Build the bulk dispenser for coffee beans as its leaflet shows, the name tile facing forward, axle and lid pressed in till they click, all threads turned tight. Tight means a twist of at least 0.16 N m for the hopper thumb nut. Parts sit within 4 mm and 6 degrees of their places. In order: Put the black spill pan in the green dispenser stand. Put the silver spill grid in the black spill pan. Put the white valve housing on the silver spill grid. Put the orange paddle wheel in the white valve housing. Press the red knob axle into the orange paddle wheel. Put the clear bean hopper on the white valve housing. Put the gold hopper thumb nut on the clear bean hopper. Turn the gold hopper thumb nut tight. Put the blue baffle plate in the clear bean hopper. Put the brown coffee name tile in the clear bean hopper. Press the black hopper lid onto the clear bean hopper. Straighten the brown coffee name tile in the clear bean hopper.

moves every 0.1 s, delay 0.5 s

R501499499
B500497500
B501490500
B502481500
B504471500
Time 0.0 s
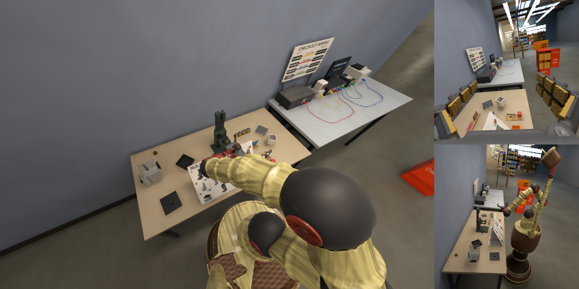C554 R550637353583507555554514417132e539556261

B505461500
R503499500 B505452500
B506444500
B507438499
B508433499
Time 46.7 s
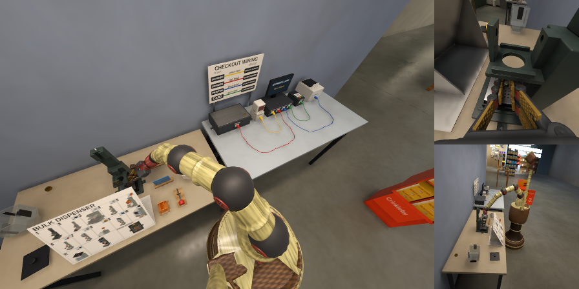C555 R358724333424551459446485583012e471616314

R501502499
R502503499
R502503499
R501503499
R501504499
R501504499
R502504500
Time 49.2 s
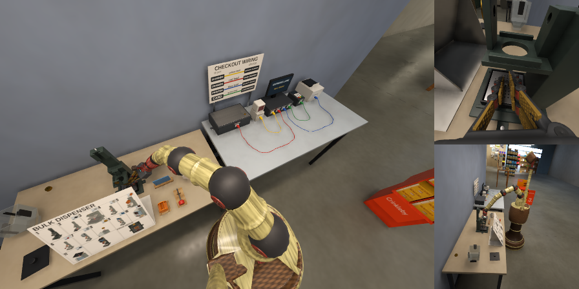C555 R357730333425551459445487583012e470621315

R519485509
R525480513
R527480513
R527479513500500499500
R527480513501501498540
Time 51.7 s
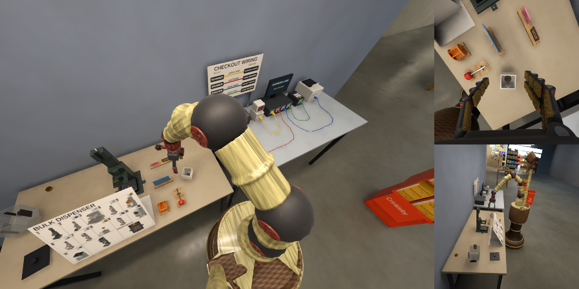C554 R444694352491600501505499600086e502552298

R502511500
R502525500
R502535500
R501534501
R502530500
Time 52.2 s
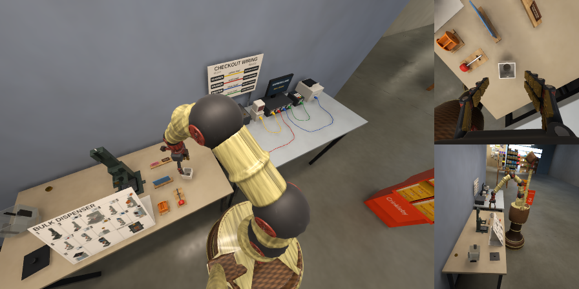C554 R450698352500600500509500600086e501553300

R503524499
R502518499
R501515499
R501514499
R501514499
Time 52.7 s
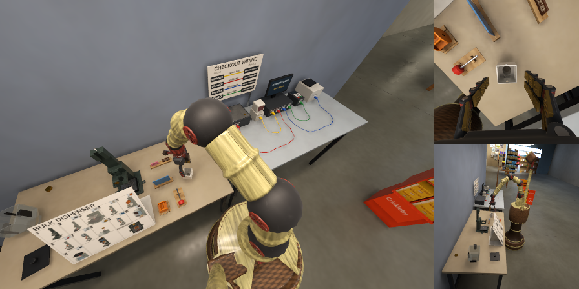C554 R450711352501600500509500600086e496560305

R501508500
hold
hold
R502498499
hold
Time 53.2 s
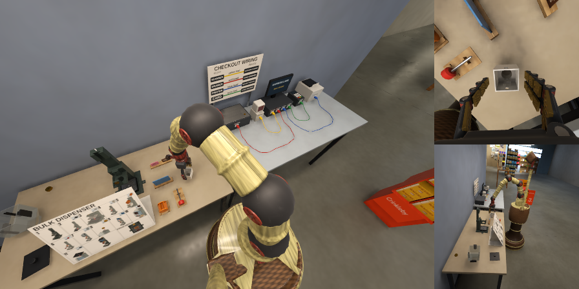C554 R450722352500600500509500600086e492566309

hold
R501498499500500500460
R501498499500500500460
R501498499500500500460
hold
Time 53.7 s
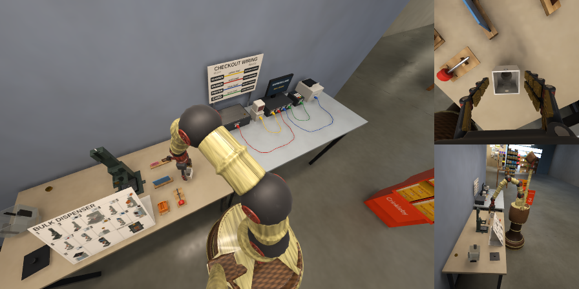C554 R451724352500600500509500600086e492568310

hold
R501498500500500500460
R501498500500500500460
R501498499500500500460
R501499499500500500460
R501499499500500500490
R501499499500500500490
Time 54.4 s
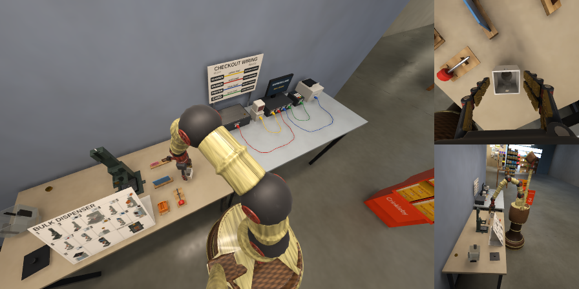C554 R451724352500600500509500600079e492568310

R501499499500500500490
R501494499
R501484499
R501477500
R501476500
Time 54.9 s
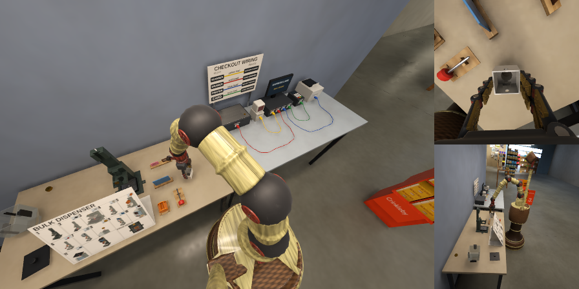C554 R450724352501600500509500600059e491568310

R502483499
R501491500500500500500
R501497500
hold
hold
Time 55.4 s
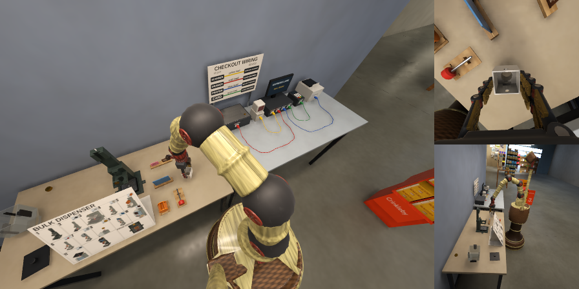C555 R451719352500600500509500600058e493565308

R495486498500497500500
R486473496500492500500
R473462494500481500500
R463461491500472500500
R455461491500467500500
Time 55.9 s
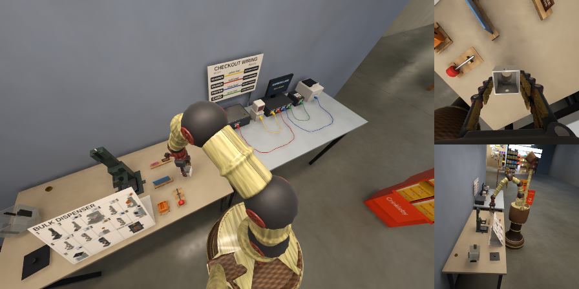C554 R451716352501600500509500600058e495563307

R451464490499465500500
R448466489499464500500
R445467488499463501500
R443467488499462501500
R442469487499461501500
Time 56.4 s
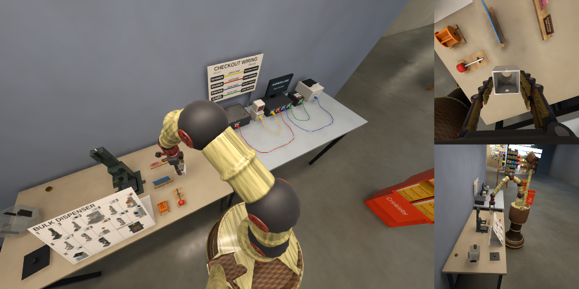C554 R440703350501600501485499599058e494558301

R440471487500461501500
R440473487500462501500
R439474487500462501500
R439476487500462501500
R440480487500462501500
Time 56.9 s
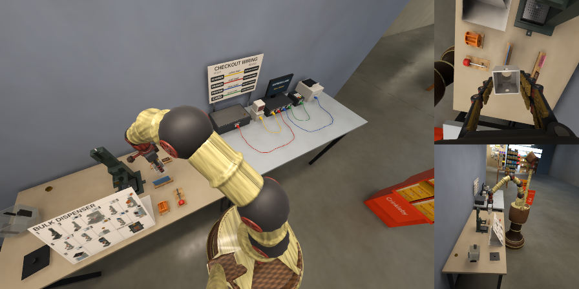C554 R413686345501600501428501570058e485558296

R442485487500464501500
R447494488500469501500
R453504490500475501500
R469516493500484501500
R483522496500492501500
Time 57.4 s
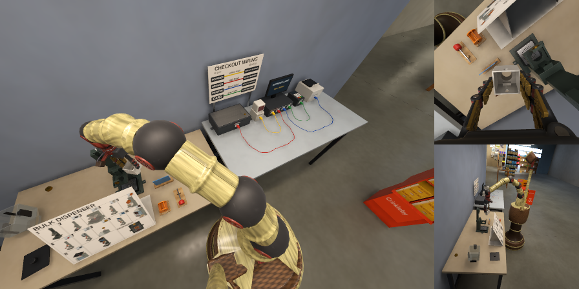C554 R382673339501600501400501508058e470566294

R496523499
R501518499
R503512499500500501500
hold
hold
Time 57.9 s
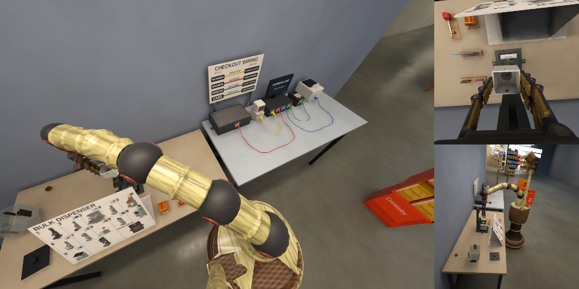C554 R357672333501600501409502459058e454586294

hold
hold
hold
hold
R503497499
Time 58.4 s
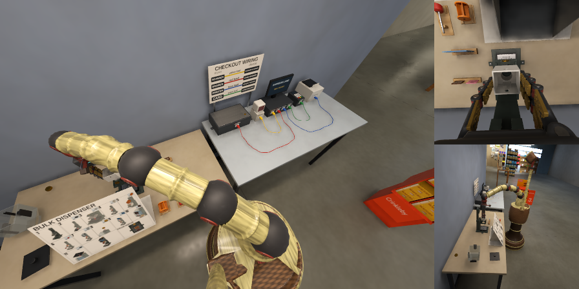C554 R355681333500600501410501457058e451590294

hold
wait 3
R502499500
R503501500
R503502501
R503503500
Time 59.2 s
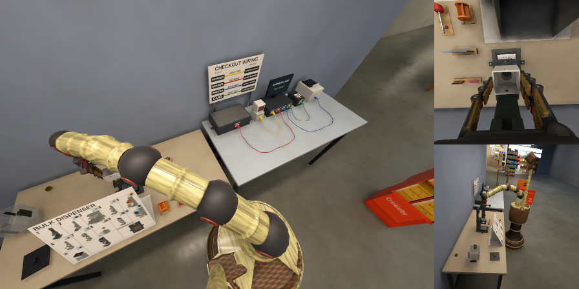C554 R355681333500600501410501457058e452589294

R502503499
R502504499
R502503499
R502503499
R502503499
R502504499
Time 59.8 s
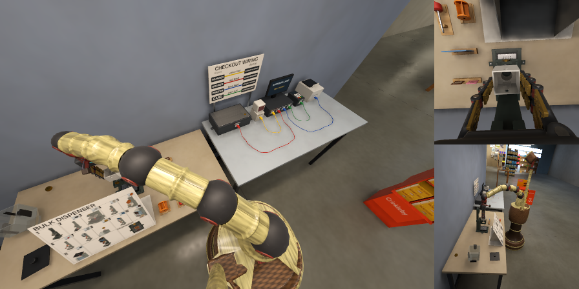C554 R356683334500600501410501457058e452590295

R502504499
R502503499
R502503499
R502503499
R502503499
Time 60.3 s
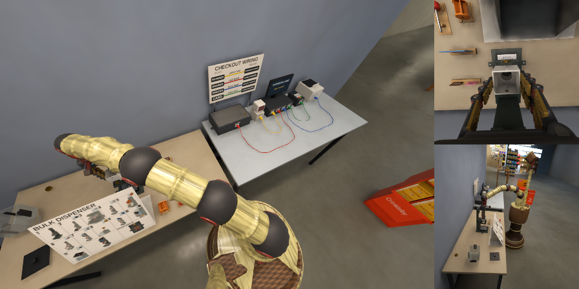C554 R356686334500600501410501457058e451591295

R502503499
R502504499
R502504499
R501503499
R501503499
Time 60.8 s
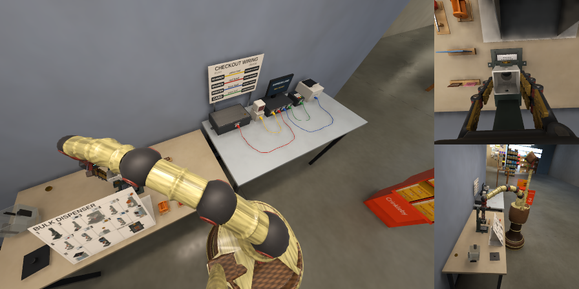C554 R356689334500600501410501457058e451592295

R502504499
R502504499
R502504499
R502503499
R502503499
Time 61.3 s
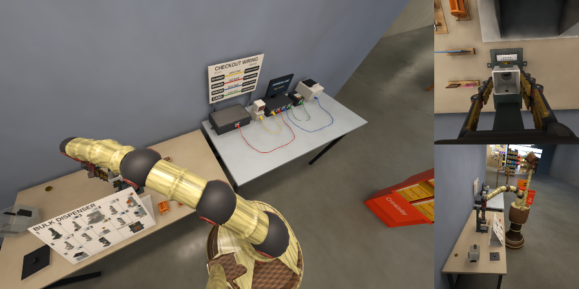C554 R355692334500600501410501457058e450593295

R502503499
R502503500
R502504500
R502503499
R502505499
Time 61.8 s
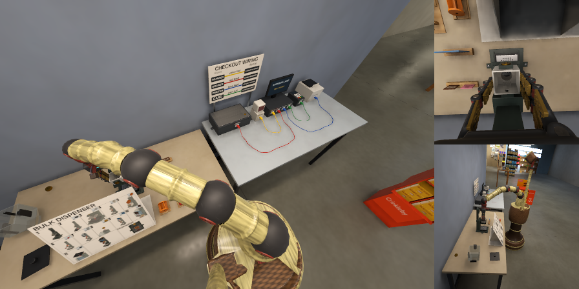C554 R356695333500600501410501457058e450595295

R502498499500500500500
hold
hold
hold
hold
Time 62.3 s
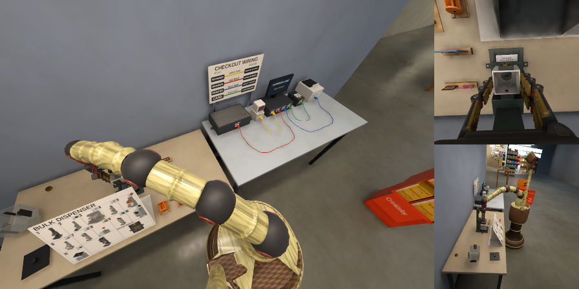C554 R355697334500600501410500457058e449596296

hold
R502498499500500500513
hold
hold
hold
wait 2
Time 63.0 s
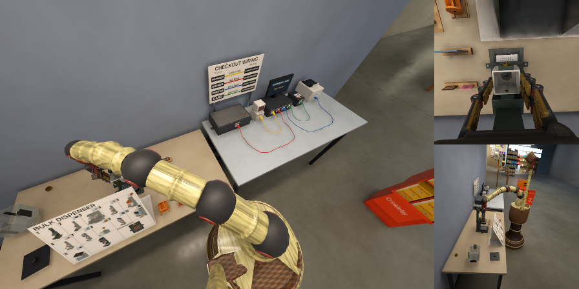C554 R355697334500600501410500457058e450595295

R502494499
R502483499
R502471499
R502463498
R504461498500501500500
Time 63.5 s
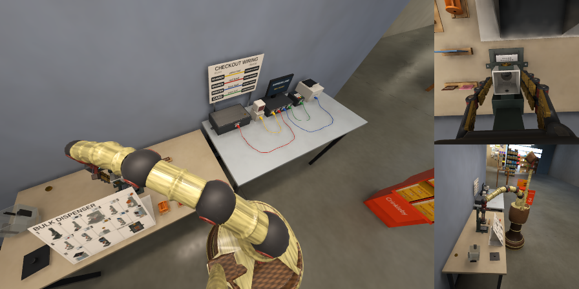C554 R355697334500600501410500457072e450595295

R509462497499502500500
R520466495496506499500
R540478490490516497500
R558493486485525496500
R567507484481530496500
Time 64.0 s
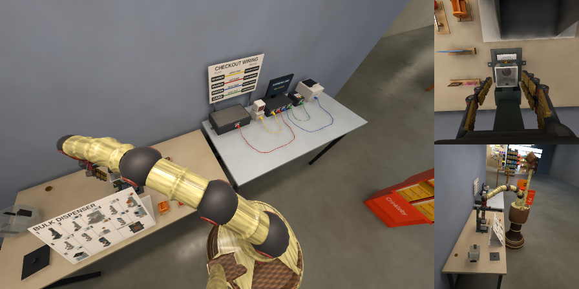C554 R356686333499600501410500457072e451591295

R567514484480531497500
R565521484479532499500
R564524484479533502500
R563527483479533504500
R562528484480532506500
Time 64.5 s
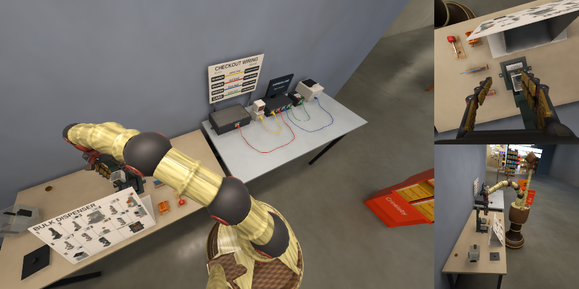C554 R373676329501599487402498481072e462576295

R560530484481532508500
R558532485482532510500
R555534485484531512500
R550536485487529513500
R542537486490527512500
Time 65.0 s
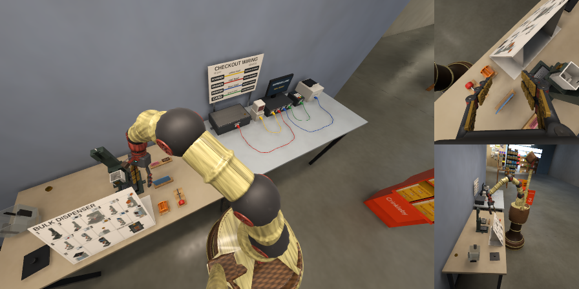C554 R404688320481588456407498538072e482562301

R532536487492522511500
R520531490495515507500
R510523493498508504500
R503511497
R502503498
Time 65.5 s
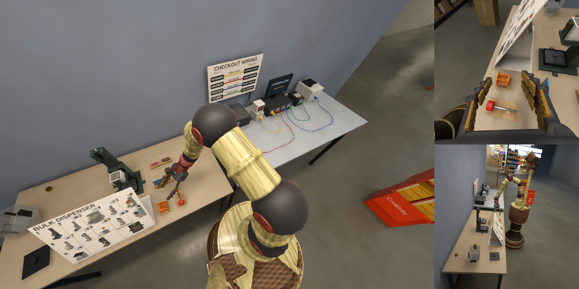C554 R430706313439566456440499580072e500565308

hold
hold
hold
hold
R500499499
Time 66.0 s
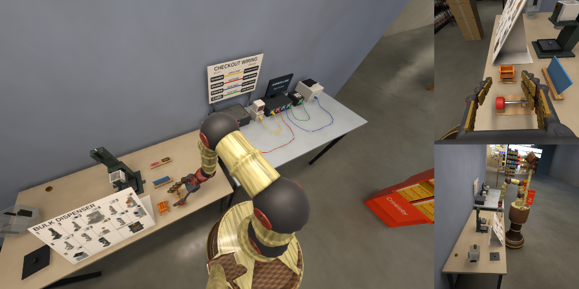C554 R437718309426557464456499590072e504578314

R499499499
hold
hold
hold
R495505496
R487512493
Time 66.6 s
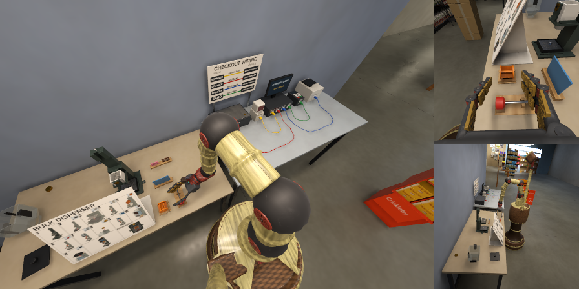C554 R437718309426557464456499590072e503577314

R482517490
R482517490
R486514491
R490510493
R492508494
R492507495
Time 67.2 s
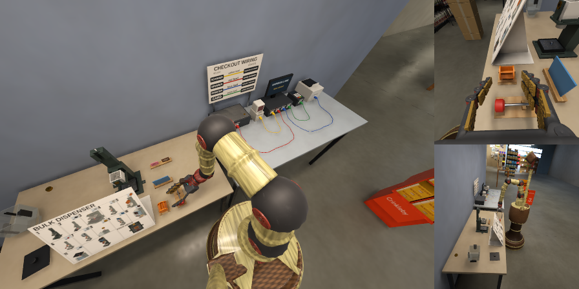C554 R434721308426557464456499590072e500580314

R492507495
R493507495
R496504497
hold
hold
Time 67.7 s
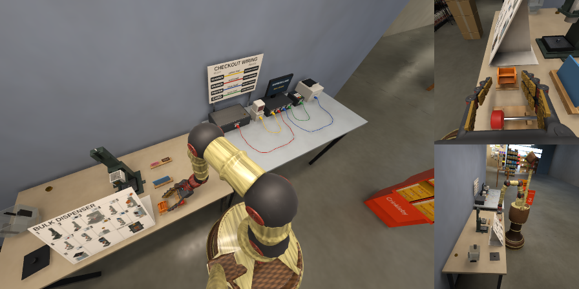C554 R427728304426557464456500590072e493587313

hold
R501498499500500500460
R501498499500500500460
R501498499500500500460
hold
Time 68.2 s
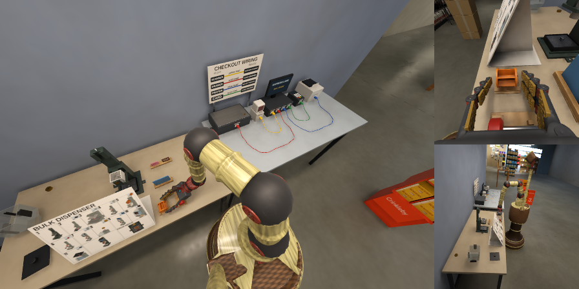C554 R424732303426557464456500590072e490590312

hold
R501498500500500500460
R501499500500500500460
R501499499500500500460
R501499499500500500490
R501499499500500500490
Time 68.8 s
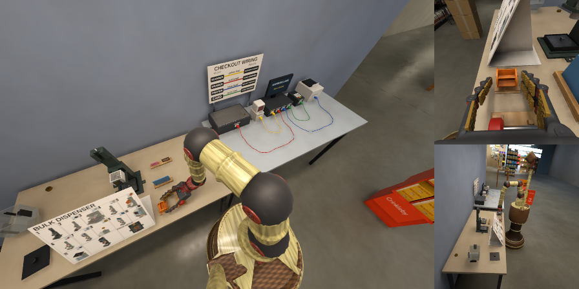C554 R424731303426557464456500590068e490590312

R501499499500500500490
hold
R501497499
R501488499
R501477500
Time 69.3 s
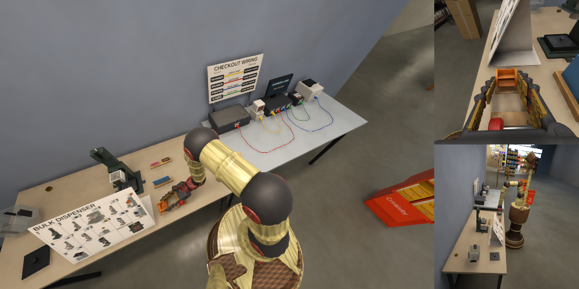C554 R424731303426557464456500590049e490590312

R501473500
R501476499
R500485499
hold
R501499500
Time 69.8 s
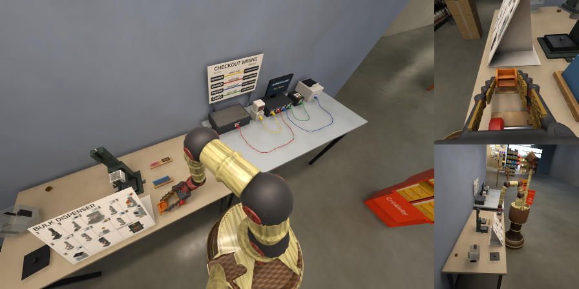C554 R424730303426557464456500590049e491589312

hold
hold
hold
hold
R502498499
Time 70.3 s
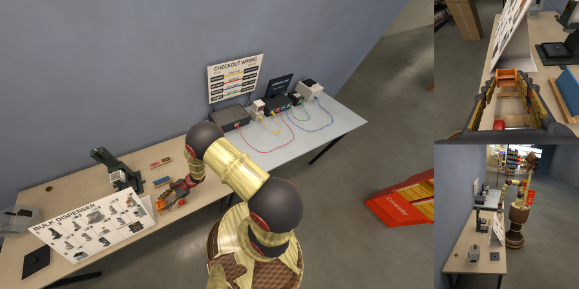C554 R423721303426557464456500590049e493581309

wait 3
R498486502501500499500
R494472507502500497500
R487458514504500492500
R481452520506500487500
R474450526508500484500
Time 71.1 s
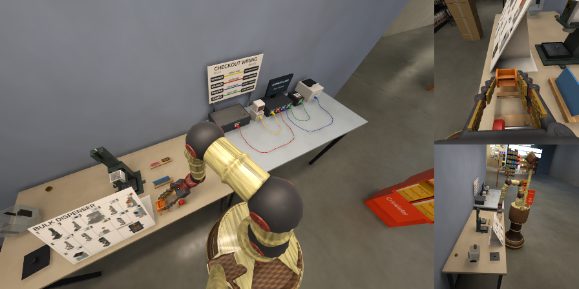C554 R424721303426557464456500590049e494581309

R469451529508499483500
R465454530508499483500
R462456531508500483500
R459459530508500484500
R456461529509500484500
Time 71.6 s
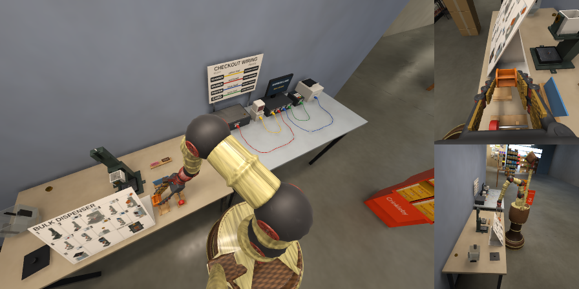C554 R419708308432566468457500590049e496566302

R453465527509500483500
R450468524509501483500
R450475519508501485500
R453483513508500487500
R459490507507500489500
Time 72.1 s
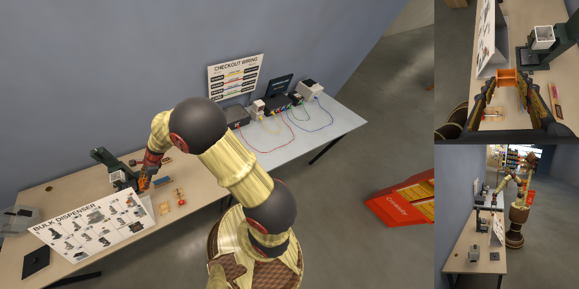C554 R401685323455587478456501590049e492551295

R464495502506500491500
R468499498505500492500
R470502495504500492500
R472506493503500494500
R474509492502500496500
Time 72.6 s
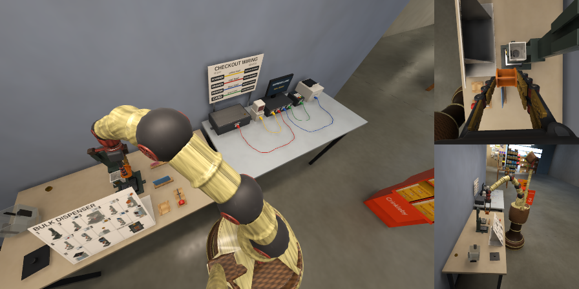C554 R377672335482598491457501590049e474559295

R482513493502500498500
R491515495501500499500
R498510497
hold
hold
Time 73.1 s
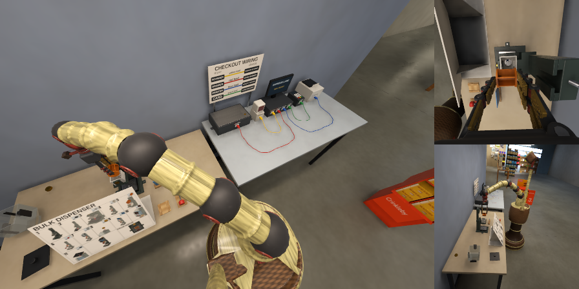C554 R360672334498600498457500590049e457578295

hold
hold
R503499500
R504500502501500500500
R505500502
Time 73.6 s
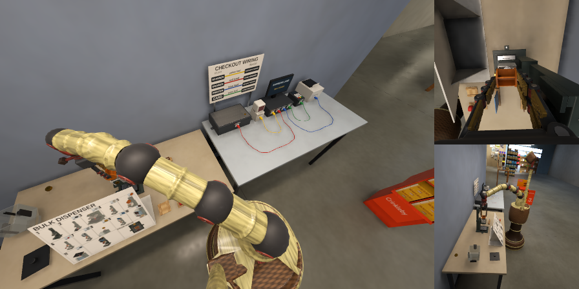C554 R355678332500600500457500590049e452586294

R504500501
R503501500
R503504500
R502505500
R502504499
